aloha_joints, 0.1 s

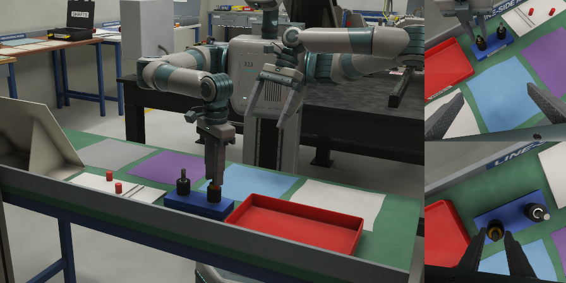R joints 94 9 -89 69 -88 93 -80, 698 0 104, 0 -1 -100, -65 -76 1, 37. L joints 114 39 -90 137 -91 76 -111, 483 87 226, 38 -24 -89, -53 -85 0, 128. Torso joints 623. Base. Camera 1837 370 645, -89 -30 -34, -32 95 1
[1.997, 0.689, -1.572, 2.397, -1.591, 1.326, -1.935, 1.00, 1.634, 0.159, -1.546, 1.206, -1.530, 1.629, -1.389, 0.29, 0.623, 0.000, 0.000, 0.000]

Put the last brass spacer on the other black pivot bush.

[1.997, 0.689, -1.572, 2.397, -1.591, 1.326, -1.935, 1.00, 1.668, 0.163, -1.529, 1.200, -1.506, 1.663, -1.396, 0.29, 0.623, 0.000, 0.000, 0.000]
